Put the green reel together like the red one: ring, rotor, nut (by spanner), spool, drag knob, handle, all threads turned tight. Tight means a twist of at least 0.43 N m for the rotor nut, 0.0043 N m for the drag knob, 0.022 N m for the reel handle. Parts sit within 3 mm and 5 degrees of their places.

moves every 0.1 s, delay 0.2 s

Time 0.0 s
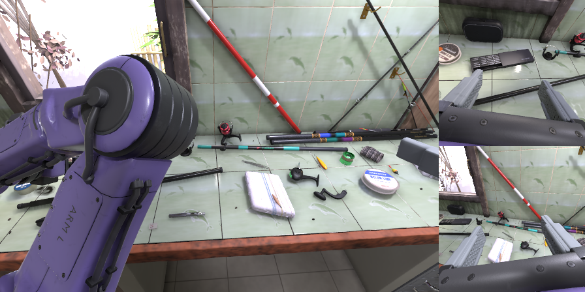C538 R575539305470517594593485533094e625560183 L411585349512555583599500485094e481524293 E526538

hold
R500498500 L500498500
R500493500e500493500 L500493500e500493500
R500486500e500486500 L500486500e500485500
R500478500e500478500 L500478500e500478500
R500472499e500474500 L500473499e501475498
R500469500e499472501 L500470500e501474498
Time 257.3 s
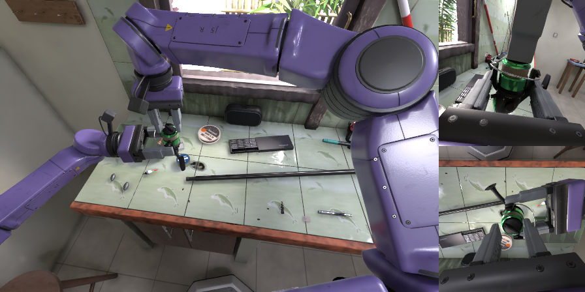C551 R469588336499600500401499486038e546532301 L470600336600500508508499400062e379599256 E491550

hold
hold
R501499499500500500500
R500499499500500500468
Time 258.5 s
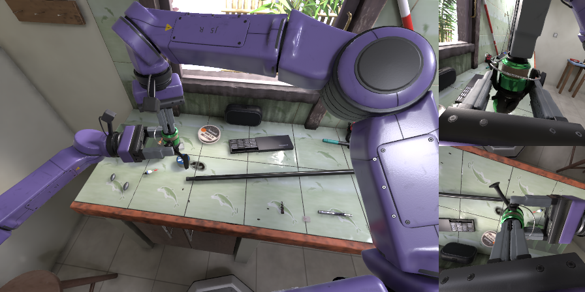C551 R469588336500600500405500470006e546532301 L470600336600500508508499400062e379599257 E491550

R500500500500564499500
R500500500501564499500
R500500500501565500500
R500500500501565500500
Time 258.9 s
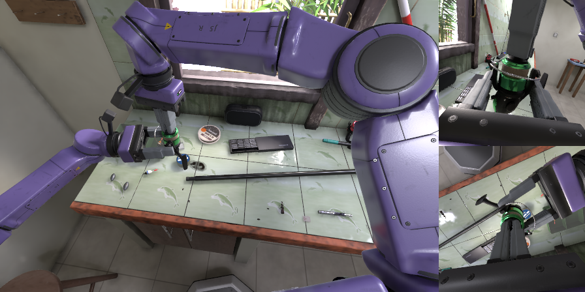C551 R469588336500600499409500542006e545531300 L471600336600500508508499400062e379599257 E491550

R501500500500565500500e498495496
R501500500500564500500
R500500500500564500500
R500500500500564500500
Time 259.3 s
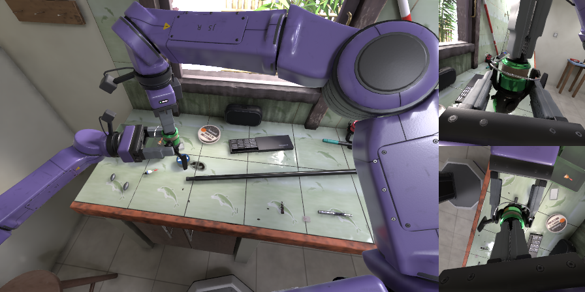C551 R469588336500600500468500595006e545530299 L471600336600500508508499400062e379599257 E491550

R501500500500565500500
R501500500500565500500e497494494
R501500499501565500500
R500500499501564499500
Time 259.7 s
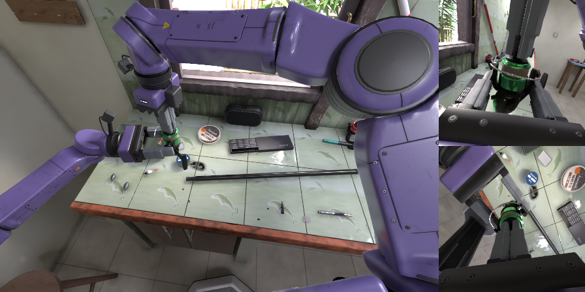C551 R469588336500600500547501588006e544529298 L471600336600500508508499400062e379599257 E491550

R500500499500564499500
R500500500500564500500
R500501500500565500500
R501501500501565500500e495493492
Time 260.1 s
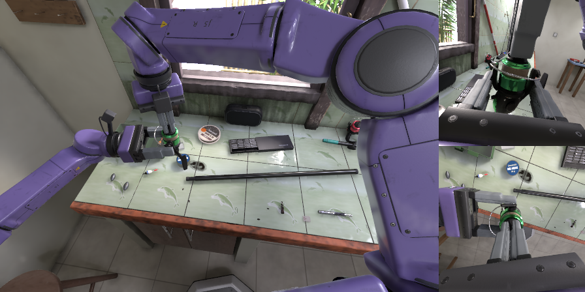C551 R469588336500600500597500526006e543527296 L471600336600500508508499400062e379599257 E491550

R501500499500565500500
R500500499500564500500
R500500499500564499500
R500500500500564499500
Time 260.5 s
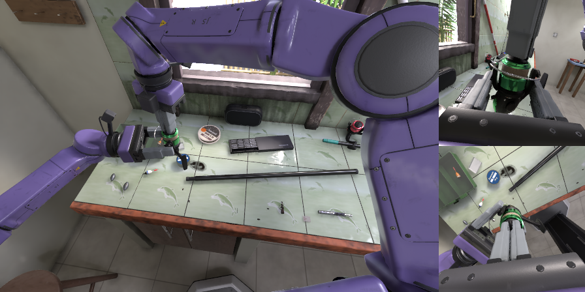C551 R469588336499600500585501447006e542525294 L471600336600500508508499400062e379599257 E491550

R501501500500565500500e492493490
R500501500500565500500
R501500500500565500500
R500500499500564500500
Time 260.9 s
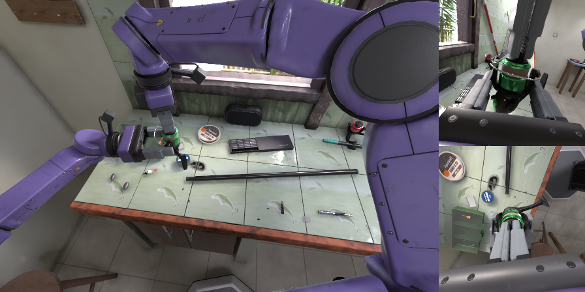C551 R469588336500600500520500402006e540523291 L470600336600500508508499400062e379599256 E491550

R500500500500561500500
R500501500500542500500
R500500500500520500532
R501500500501505500500
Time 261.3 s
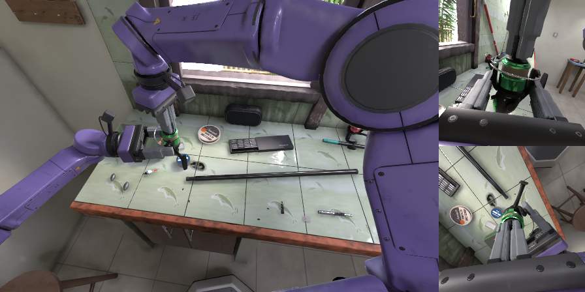C551 R469588336500600500445500417006e537521287 L470600336600500508508499400062e379599257 E491550

R501500500
hold
R500500500500496500500
R500500500500477500500
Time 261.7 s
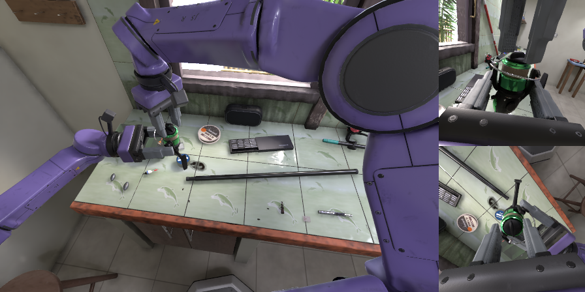C551 R469588336500600500437500423038e536520286 L470600336600500508508499400062e379599257 E491550

R500500500500455500500e505503506
R500500500500441500500
R500499499500436500500
R500499499500435500500
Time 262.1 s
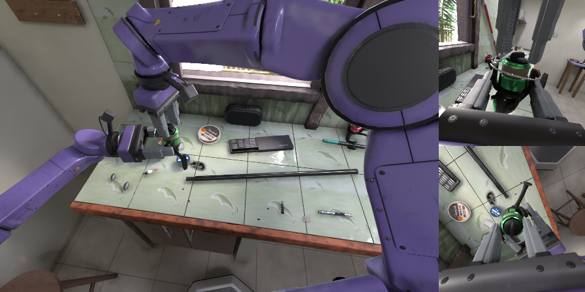C551 R469588336500600500467500406038e537521288 L470600336600500508508499400062e379599257 E491550

R500500500500435500500
R501500500500435500500
R501500500500435500500e505505507
R500500499500435500500
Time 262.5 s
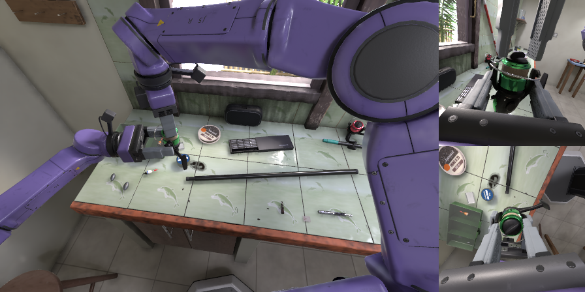C551 R469588336500600500547500412038e540523292 L470600336600500508508499400062e379599257 E491550

R500500499501435500500
R500499500501435500500
R500500500500435500500
R500500500500435499500
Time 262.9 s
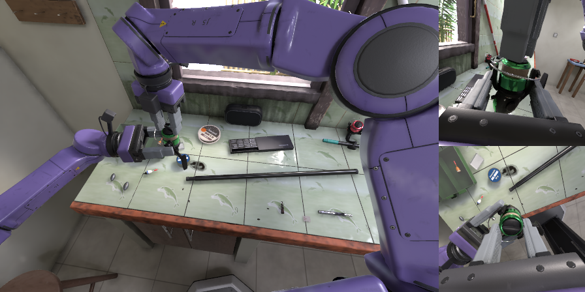C551 R469588336500600500597500474038e542525294 L470600336600500508508499400062e379599257 E491550

R500500499500435500500e502503504
R500500500500435500500
R500499499500435500500
R500500500500435500500
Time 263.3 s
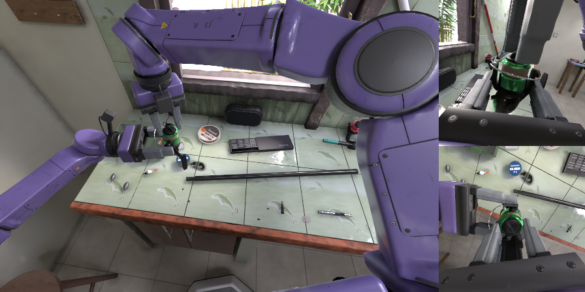C551 R469589336500600500585500553038e543527297 L470600336600500508508499400062e379599256 E491550

R501500500500435500500
R500500500500435500500
R500500499500435500500
R500500499500435500500
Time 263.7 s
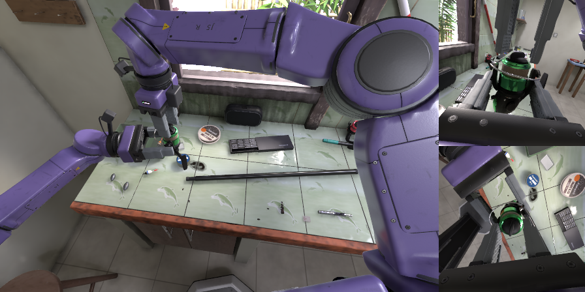C551 R469588336500600500519500598038e544529298 L470600336600500508508499400062e379599256 E491550

R501500500500435500500e501502502
R501499500500435500500
R500500500500435500500
R500500499500435500500
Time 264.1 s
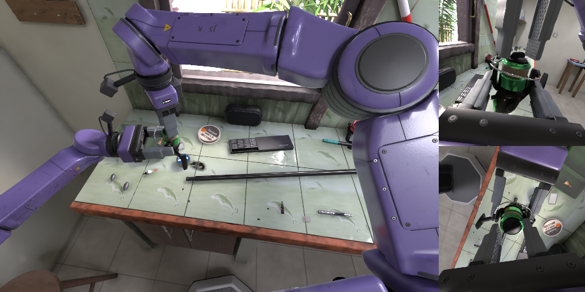C551 R469589336500600500441500580038e545531300 L470600336600500508508499400062e379599257 E491550

R500500500500435500500
R500499499500435500500
R500499500500439500500
R500500500500458499500
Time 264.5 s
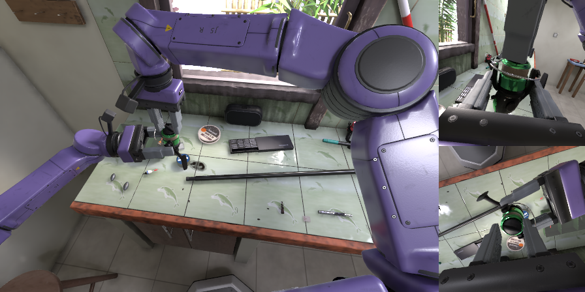C551 R469588336500600500401500511038e546532301 L470600336600500508508499400062e379599257 E491550

hold
R500500499500495500500
hold
hold
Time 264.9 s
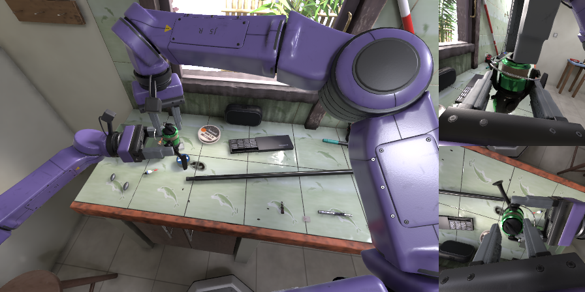C551 R469588336500600500406500465038e546533302 L470600336600500508508499400062e379599257 E491550

R501500500
R501500500500500500468
hold
hold
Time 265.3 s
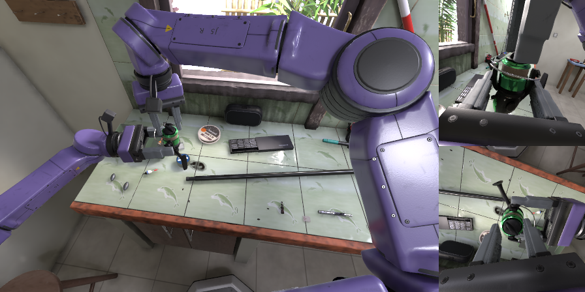C551 R469588336500600500406500465038e546533302 L470600336600500508508499400062e379599257 E491550

hold
hold
hold
R500500500500523500500e498496497
R500500500500546500500
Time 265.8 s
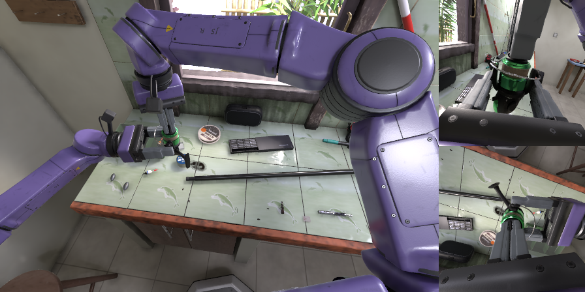C551 R469588336500600500407500464006e546533302 L470600336600500508508499400062e379599257 E491550

R500500500500561500500
R500500500501564499500
R500500500501565499500
R500500500501565500500
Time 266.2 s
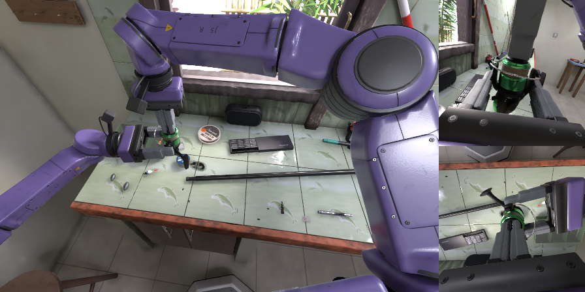C551 R469589336499600499400499509006e546532301 L470600336600500508508499400062e379600257 E491550

R500500500500565500500
R501500500500565500500e498495496
R501500500500565500500
R500500500501565500500
